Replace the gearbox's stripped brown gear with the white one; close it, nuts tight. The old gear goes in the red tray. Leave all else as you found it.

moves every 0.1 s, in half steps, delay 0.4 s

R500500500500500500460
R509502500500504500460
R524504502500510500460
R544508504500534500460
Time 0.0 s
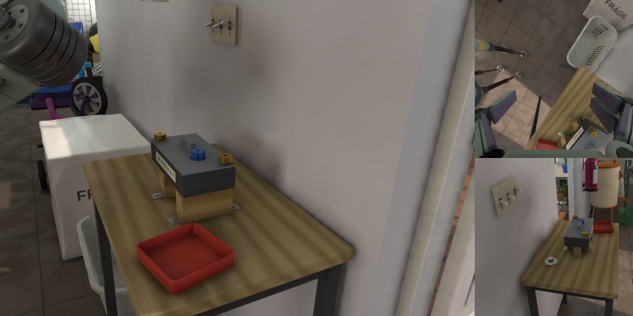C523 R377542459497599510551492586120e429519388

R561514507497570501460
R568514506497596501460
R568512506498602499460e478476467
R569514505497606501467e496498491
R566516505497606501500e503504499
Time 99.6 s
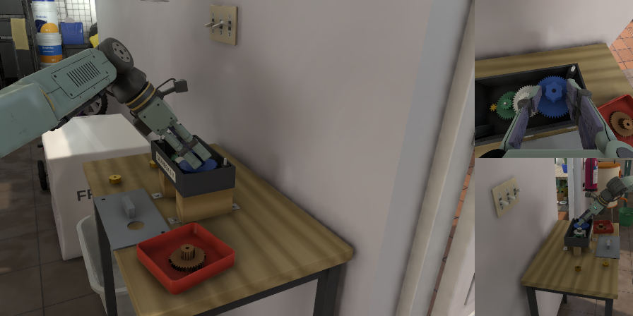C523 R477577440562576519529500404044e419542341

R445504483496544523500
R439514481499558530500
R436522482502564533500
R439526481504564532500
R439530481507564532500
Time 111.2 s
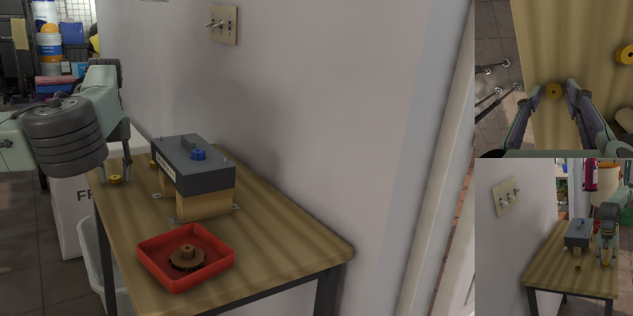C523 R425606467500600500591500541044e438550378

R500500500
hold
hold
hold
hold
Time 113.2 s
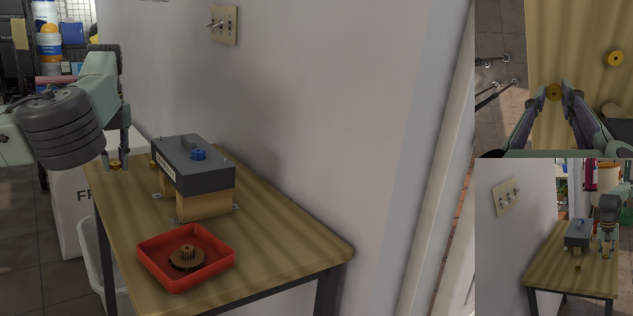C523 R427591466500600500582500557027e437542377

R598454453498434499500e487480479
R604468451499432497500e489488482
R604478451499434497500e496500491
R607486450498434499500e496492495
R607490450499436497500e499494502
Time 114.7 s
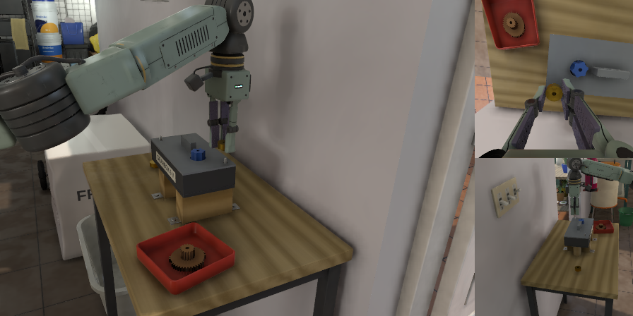C523 R493571434499600500445499583027e434538372

hold
R500504500
R500508500
R500510500
R500510500
R500510500
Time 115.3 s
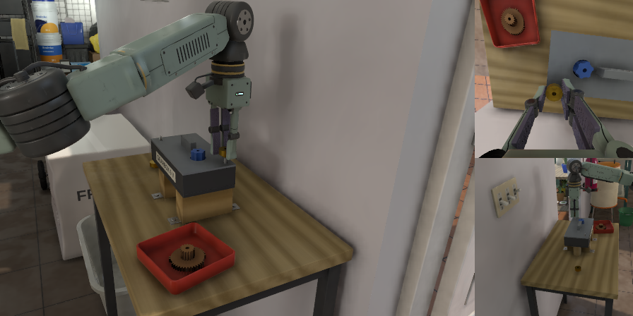C523 R493573435500600500445500583027e434539372

R500508500
R500504500
R500502500
hold
hold
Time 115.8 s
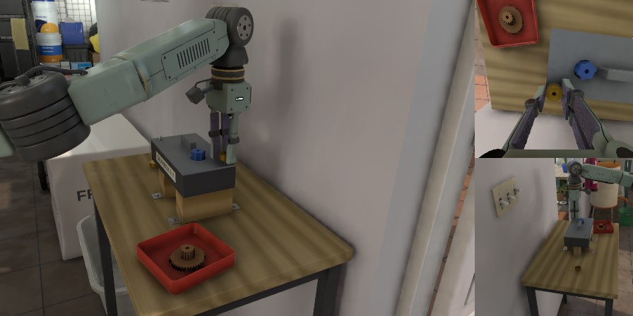C523 R493576435500600500445500583027e434540371

R500502500500548500500
R500502500500598500500
R500502500500618500500
R500502500500618500500
R500502500500618500500
R500502500500618500500
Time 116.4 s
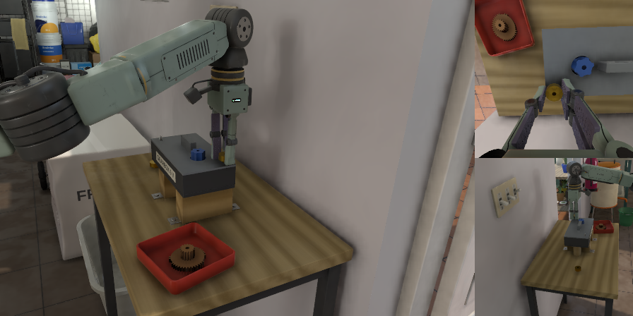C523 R493576435500600500478500597027e434539371

R500502500500616500500
R500502500500618500500
R500502500500620500500
R500502500500616500500
R500502500500616500500
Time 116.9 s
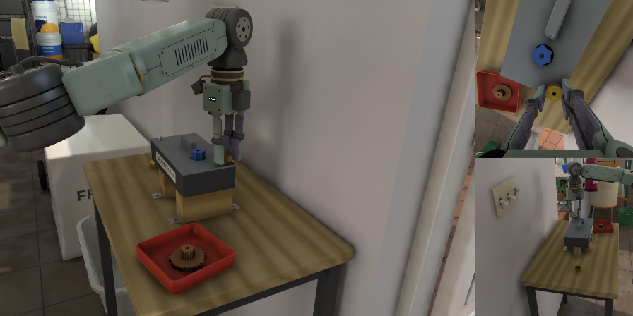C523 R493576435500600500577500563027e433536371

R502502501500618500500
R502502501500616500500
R502502501500620500500
R502502501500620500500
R503502499500618500500
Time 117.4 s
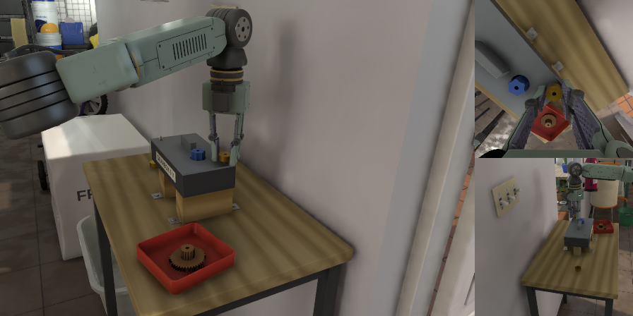C523 R493576435500600500591500458027e432532371

R503502499500618500500
R503502499500618500500e496492500
R501502498500618500500e501502498
R501502498500618500500
R501502498500620500500e501504498
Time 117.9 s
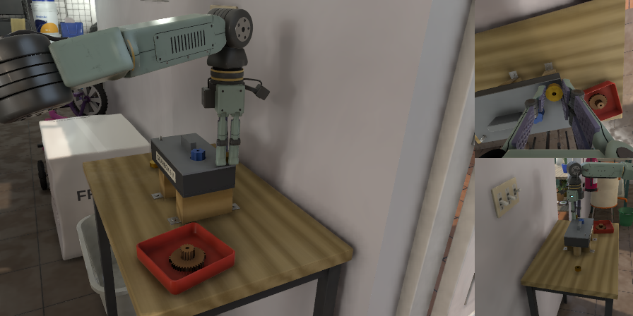C523 R493576435500600500502500400027e430527372

R501502498500620500500
R501502498500618500500
R501502498500618500500e500504496
R501502498500618500500
R501502498500602500510e498498499
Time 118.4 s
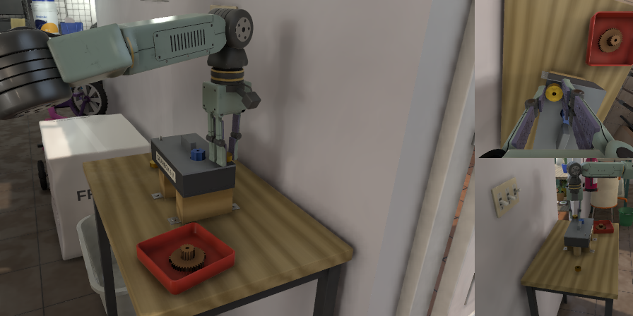C523 R493576435500600500411500454027e430527372

R501502498500518500508
R500502500500430500500
R500500500500390500500
R499500502500384500500
R500500500500380500500
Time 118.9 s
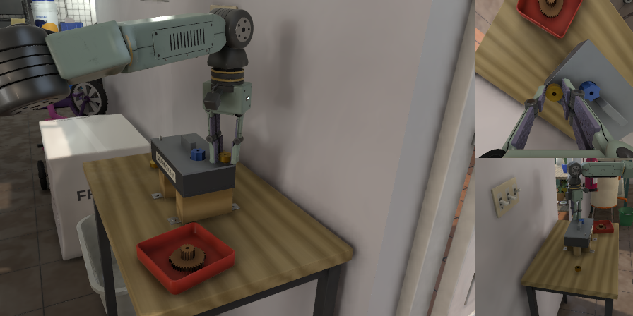C523 R493576435500600500407500538030e429526372

R500500500500382500500
R500500500500382500500
R500500500501382498500
R499502502500382500500
R500500500500382500500
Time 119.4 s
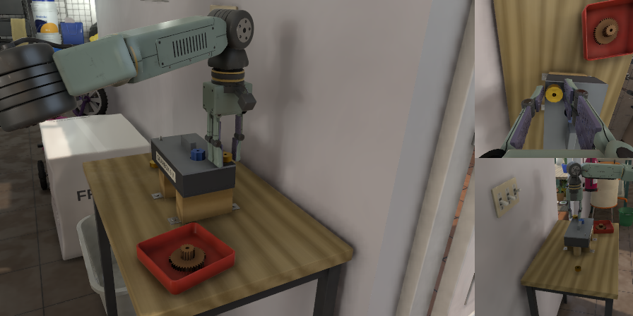C523 R493576435499600500420500440035e431531371

R500500500500380500500
R500500500500382500500
R499500502500382500500
R500500500500384500500
R500502500500382500500
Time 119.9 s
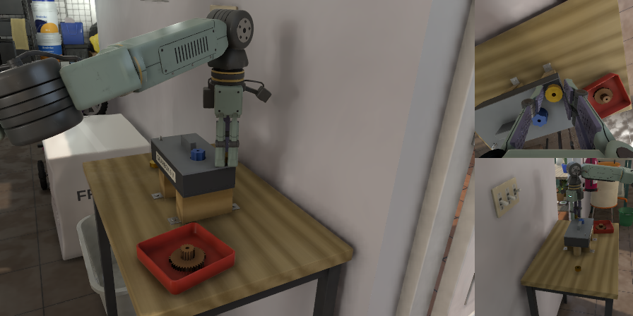C523 R493576435500600500531500405035e433536371

R500500500500382500500
R500500500500382500500e497492498
R500500500500382500500
R500500500500380500500
R500500500500382500500
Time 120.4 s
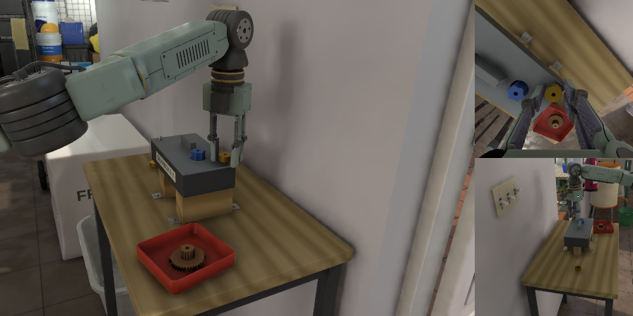C523 R493576435500600500597500475035e434538371

R500500500500382500500e498496499
R500500500500382500500e495488497
R500500500500380500500
R500500500500382500500
R500500500500382500500
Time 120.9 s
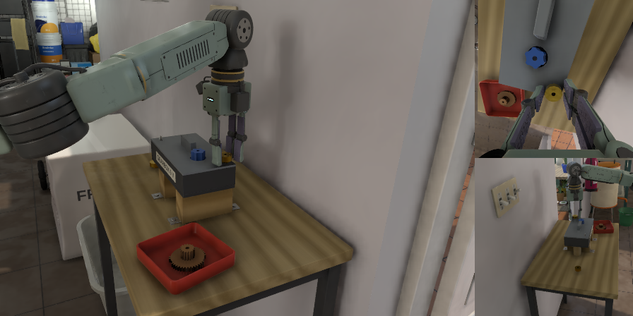C523 R493576435500600500556500583035e434538371

R500500500500398500487
R500500500500482500500
R500500500500570500500
R500500500500610500500
R500500500500620500500
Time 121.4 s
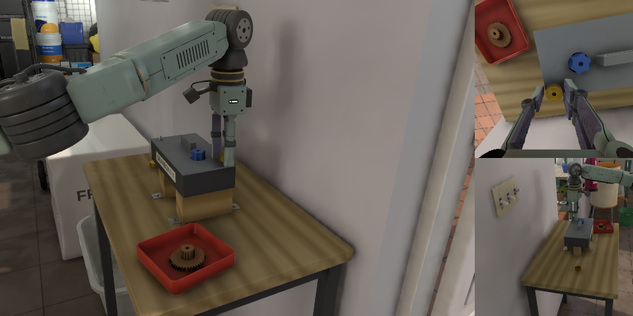C523 R493576435500600500454500589034e434540371

R500500500500620500500
R500500500500618500494
R500500500500618500500
R500500500500620500500
R500500500500620500500
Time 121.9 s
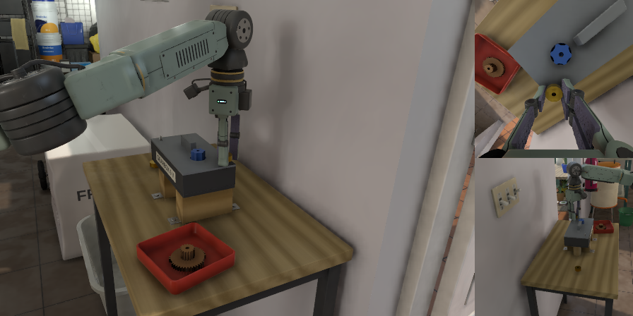C523 R493576435500600500541500591027e433537371

R500500500500616500500
R500500500500618500500
R500500500500620500500
R502500501500620500500
R502500501500620500500
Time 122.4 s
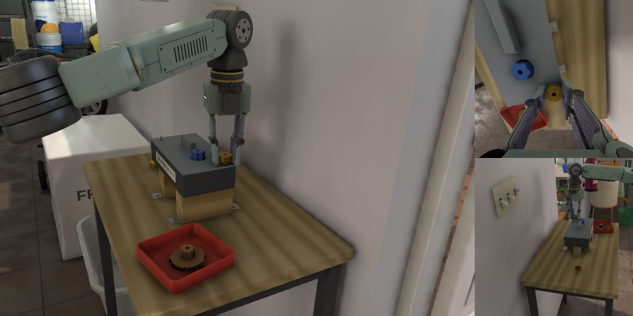C523 R493576435500600500599500514027e432534371

R502500501500618500500e489476503
R503500499500616500500
R503500499500618500500e497496501
R501500498500618500500
R501500498500618500500e501502498
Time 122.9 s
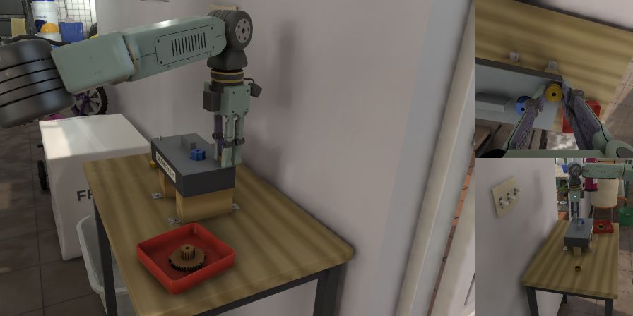C523 R493577435500600500545500411027e430528371

R501500498500620500500e504508498
R501500498500616500500
R501500498500616500500e500498500
R501500498500618500500e501504498
R501500498500618500500
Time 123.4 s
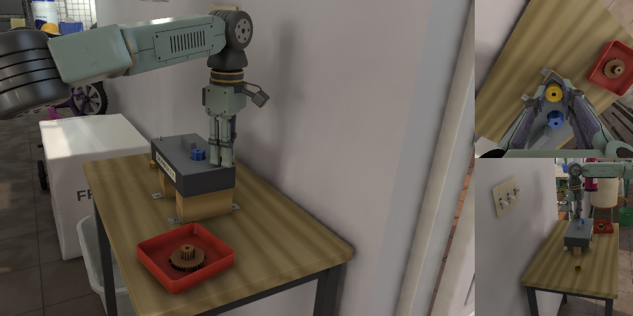C523 R493577435500600500439500421027e430527372

R501500498500620500500
R501500498500610500500
R501500498500566500500
R501500498500524500500
hold
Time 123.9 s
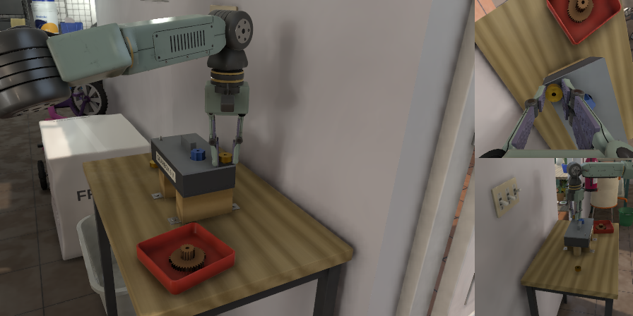C523 R493577435500600500402500520027e429525372

hold
R501500498500450500510
R501500498500400500508
R501500498500382500500
R499500502500380500500
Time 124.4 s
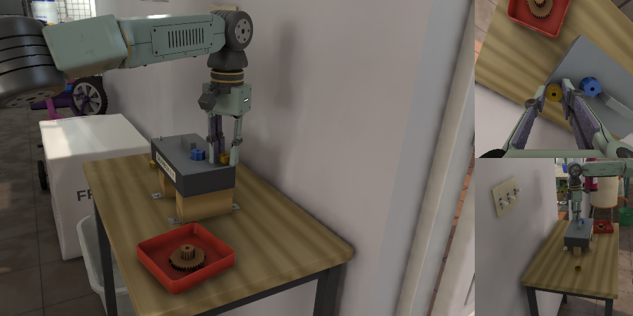C523 R493577435500600500413500549027e428524372

R499500502500382500500
R499500502500382500500
R500500500500382500500
R500500500500380500500
R500500500500382500500
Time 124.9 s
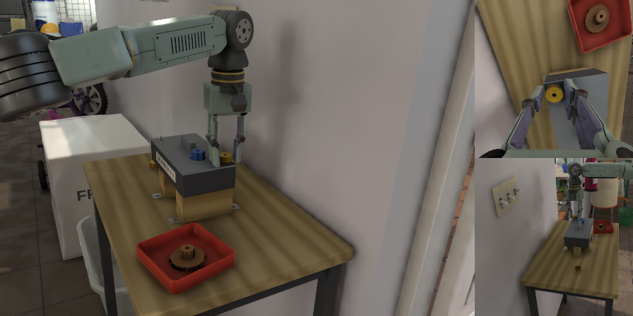C523 R493577435500600500414500449035e430529371

R500500500500382500500
R499502502500384500500
R500500500501382498500
R500500500500382500500
R500500500500382500500
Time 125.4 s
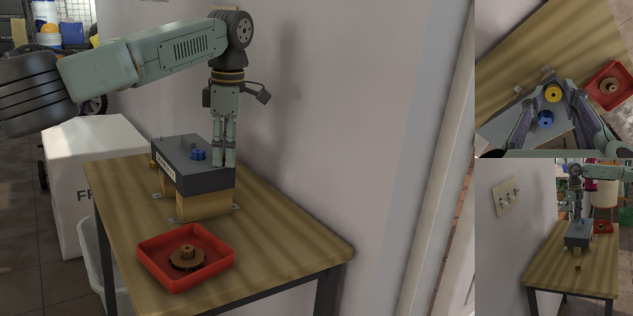C523 R493576435499600500509500400035e432533371

R499500502500382500500
R500500500500382500500
R500500500500382500500
R500500500500382500500e498496499
R500500500500382500500
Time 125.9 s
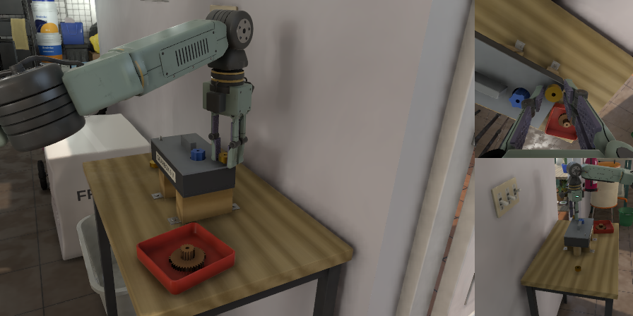C523 R493576435500600500593500464035e433537371

R500500500500384500500
R500502500500380500500
R500500500500382500500e500500500
R500500500500382500500e496486500
R501500498500384500500
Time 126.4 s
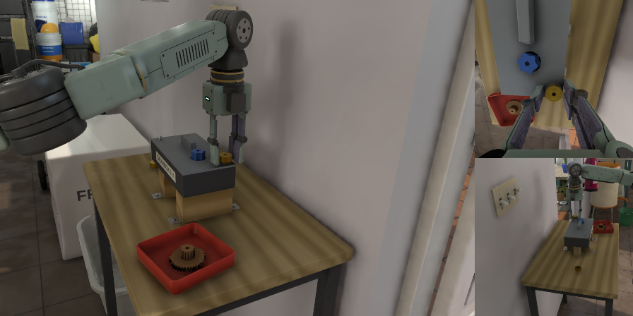C523 R493576435500600500573500569035e434538371

R500500500500382500500
R499500502500400500483
R500500500500482500500
R500500500500570500500
R500500500500610500500
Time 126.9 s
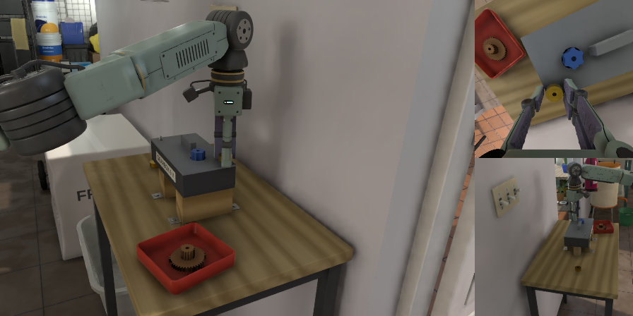C523 R493577435500600500470500595035e434539371

R500500500500618500500
R500500500500618500500
R500500500500620500500
R500500500500618500500
R500500500500618500500
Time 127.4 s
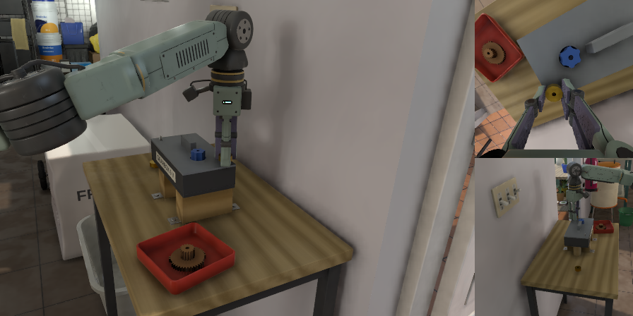C523 R493577435500600500519500598027e433537371

R500500500500618500500
R500500500500618500500
R500500500500616500500e493474505
R502500501500618500500
R502500501500618500500
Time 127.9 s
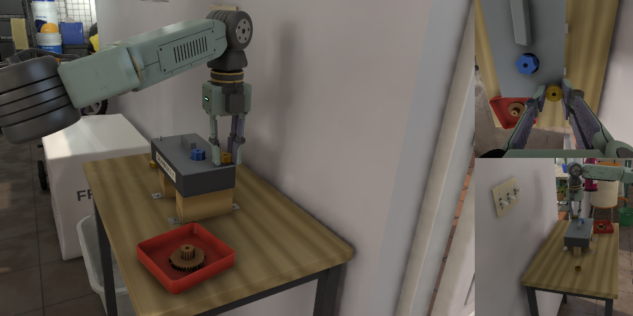C523 R493577435500600500597500524027e432533371

R502500501500620500500
R502500501500620500500e496492502
R503500499500618500500e502504501
R503500499500620500500
R501500498500618500500e500500500
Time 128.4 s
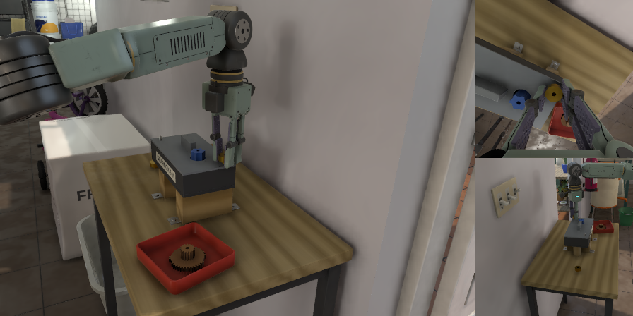C523 R493577435500600500573500431027e430528371

R501500498500618500500e503506499
R501500498500620500500
R501500498500618500500e501504498
R501500498500618500500
R501500498500616500500
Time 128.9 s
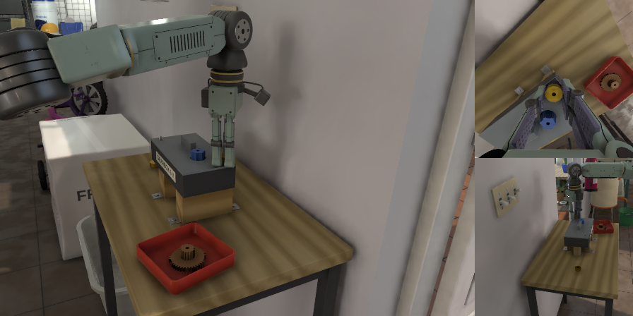C523 R493577435500600500458500409027e430527372

R501500498500620500500
R501500498500618500500
R501500498500608500500
R501500498500568500500
R501500498500526500500
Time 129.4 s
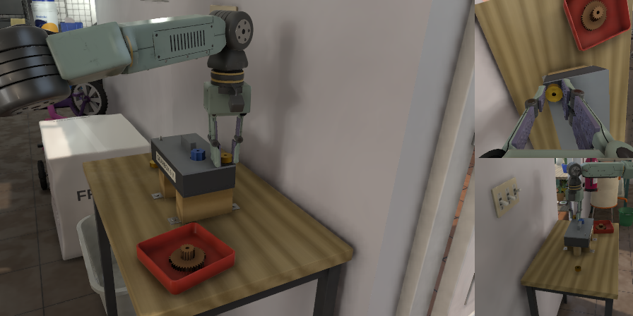C523 R493577435500600500400500498027e429525372

hold
hold
R500500500500450500510
R500500500500400500508
R500500500500384500500e510528490
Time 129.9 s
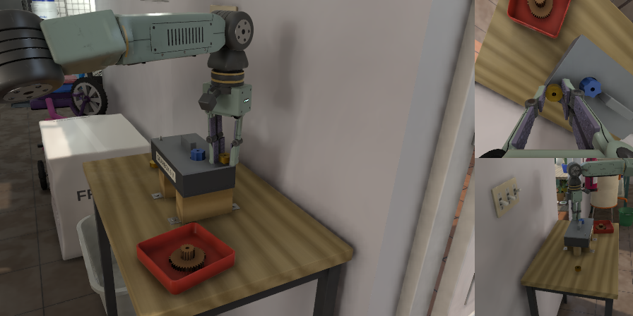C523 R493577435500600500413500549027e428522373

R500500500500382500500
R500502500500382500500
R500500500500382500500
R500500500500384500500
R500500500500382500500
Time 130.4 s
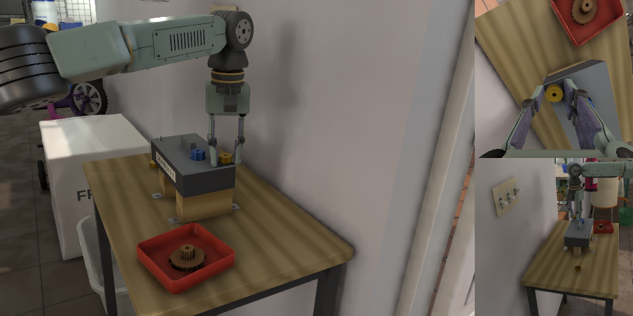C523 R493577435500600500405500469035e430527372

R500502500500380500500
R500500500500382500500
R499500502500384500500
R499500502500382500500
R500500500500382500500
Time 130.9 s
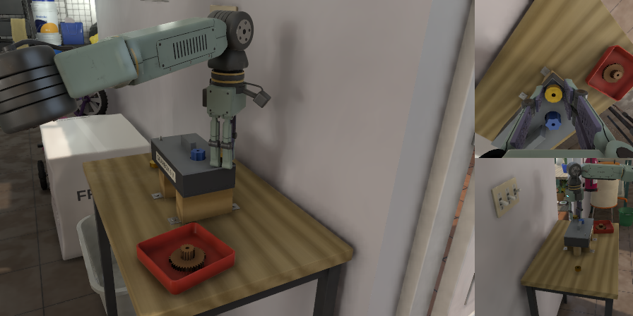C523 R493577435500600500487500401035e432532371

R500500500500380500500
R500500500500380500500
R500500500500382500500
R500500500500384500500
R500500500500388500483
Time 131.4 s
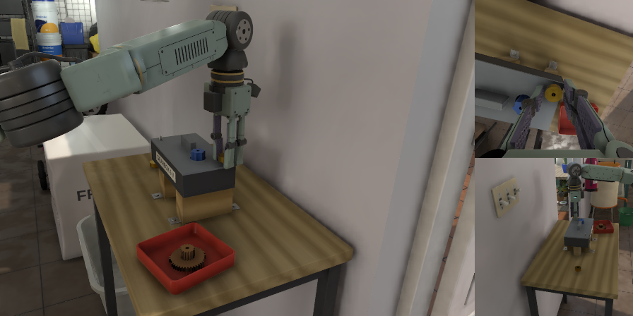C523 R493577435500600500583500444035e433536371

R500500500500430500500
hold
hold
R502500501500500500500
hold
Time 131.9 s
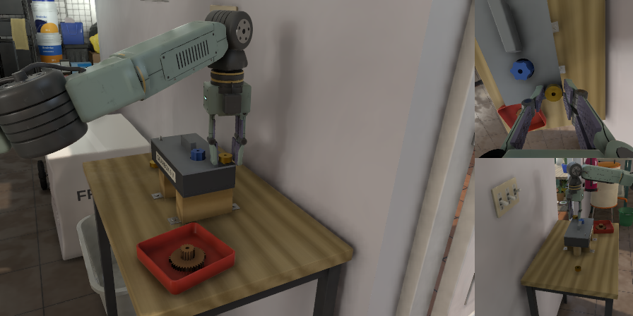C523 R493577435500600500593500537031e434539371

hold
hold
R502500501500542500500
R502500501500584500500
R502500501500600500500
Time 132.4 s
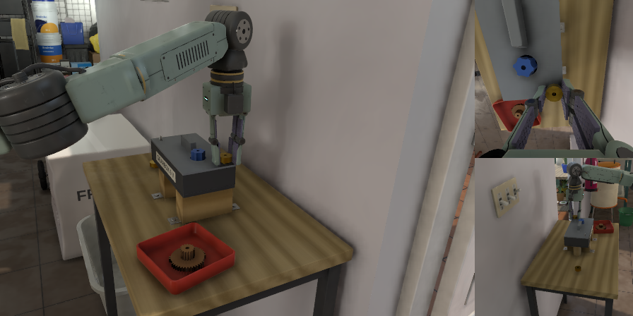C523 R493577435500600500592500538027e434539371

R502500501500602500500
R502500501500602500500
R502500501500602500500
R503500499500602500500
R503500499500600500500
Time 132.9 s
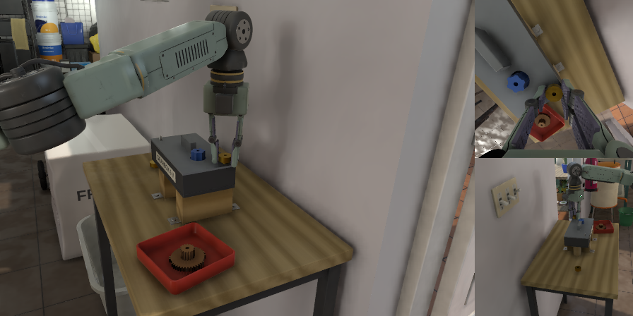C523 R493577435500600500596500472027e433537371

R503500499500602500500
R503500499500602500500
R503500499500600500500
R501500498500602500500
R501500498500602500500e497492501
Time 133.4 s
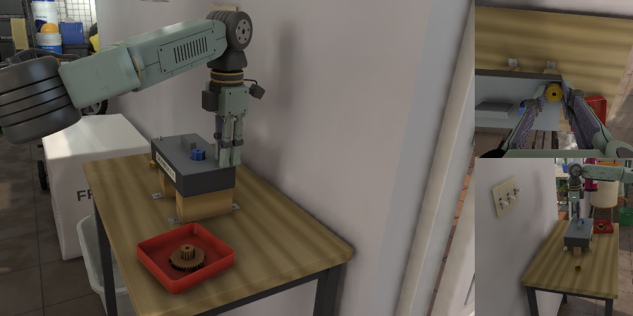C523 R493577435500600500534500406027e432533371

R501500498500602500500
R501500498500600500500
R501500498500594500500
R501500498500556500500
R501500498500518500500
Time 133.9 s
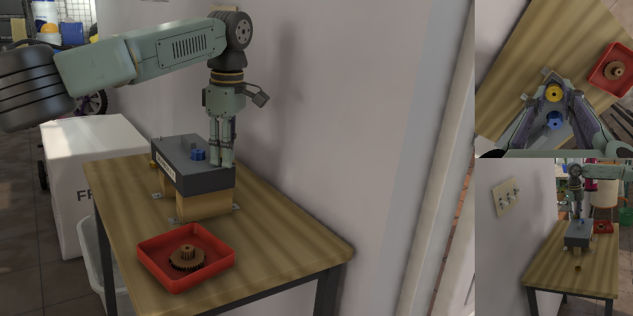C523 R493577435500600500444500417027e431530371

hold
hold
R501500498500530500500
R501500498500562500500
R501500498500574500500
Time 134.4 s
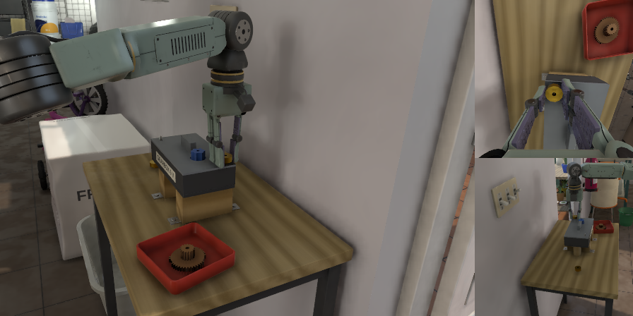C523 R493577435500600500414500450027e430528371

R501500498500574500500
R501500498500574500500
R501500498500568500500
R501500498500544500500
hold
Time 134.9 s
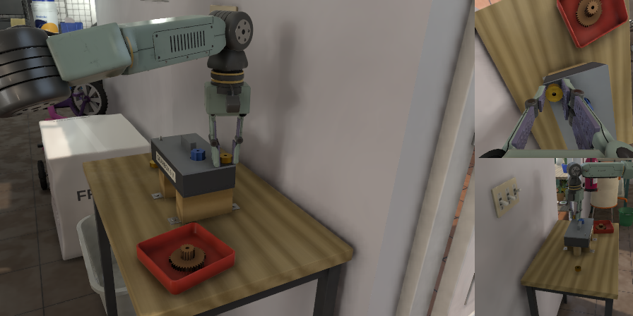C523 R493577435500600500400500498027e429526372

R500500500
hold
R500500500500494500510
R500500500500452500508
R500500500500406500500
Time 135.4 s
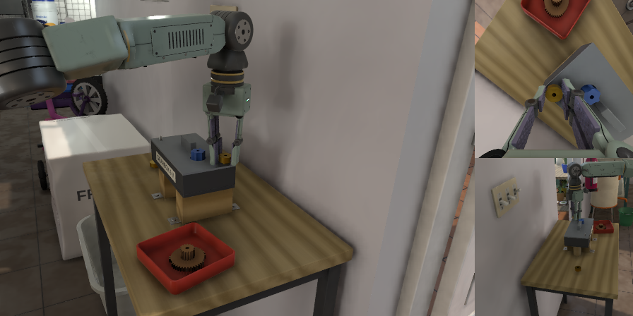C523 R493577435500600500404500530027e428524372

R500500500500386500500
R500502500500390500483
R500500500500430500500
hold
hold
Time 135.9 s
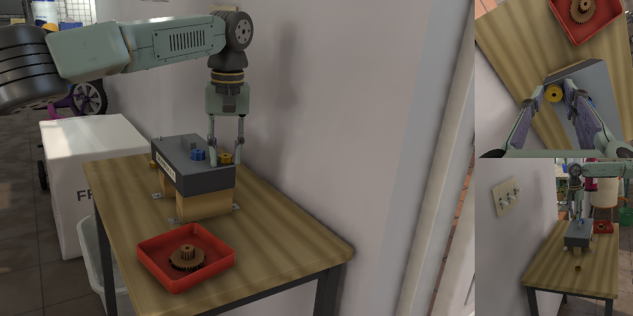C523 R493577435500600500404500472035e430527372

R500500500
hold
hold
hold
R500500500500532500500
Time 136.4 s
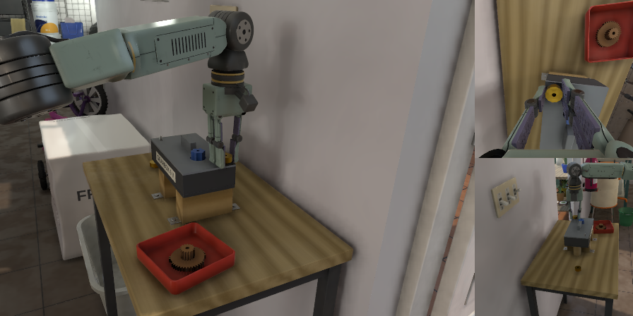C523 R493577435499600500417500445027e430528371

R500500500500564500500
R500500500500578500500
R499500502500574500500
R500500500500546500500
R500500500500518500500
hold
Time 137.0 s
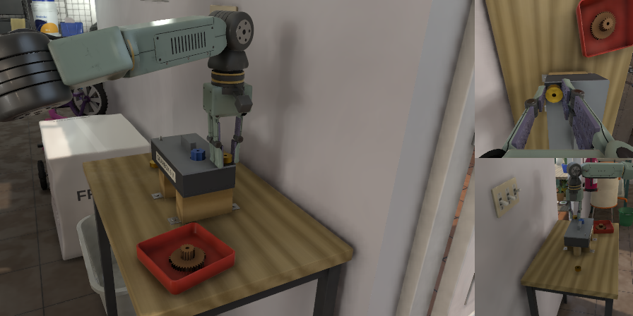C523 R493577435500600500404500471027e430526372

hold
R500500500500502500515
hold
hold
hold
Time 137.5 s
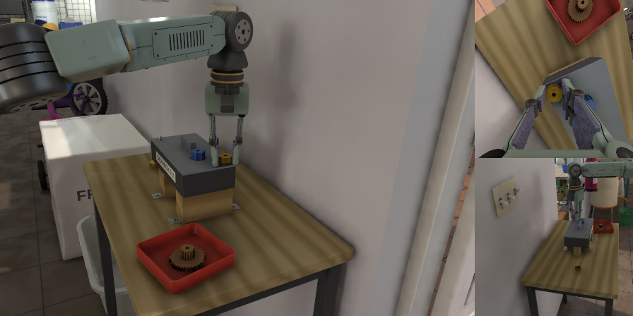C523 R493577435500600500400500498027e429525372

hold
hold
hold
hold
R500488500
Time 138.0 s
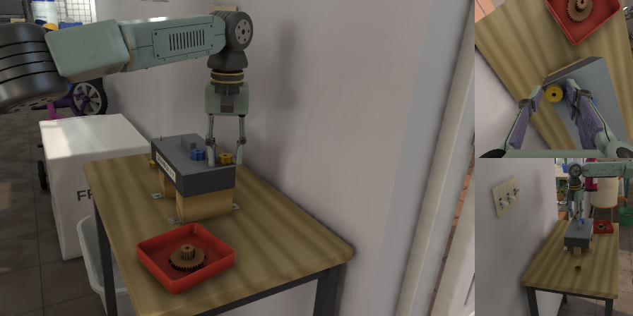C523 R493577435500600500400500498042e429525372

R499476502500500500503
R491464511500494500503
R483458522500482500500
R465464542500452500500
R449476561500422500500
R443488567500406500500
R445494568500398500500
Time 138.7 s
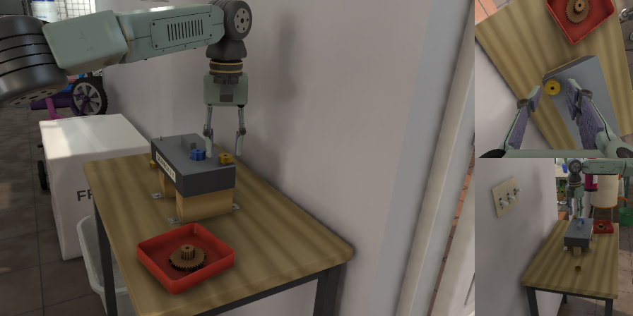C523 R491570437500600500400500492045e428522374

R445498568500394500500e516518525
R443500567500396500500e516520528
R443502567500396500500
R444502565500398500500
R445504568500396500500
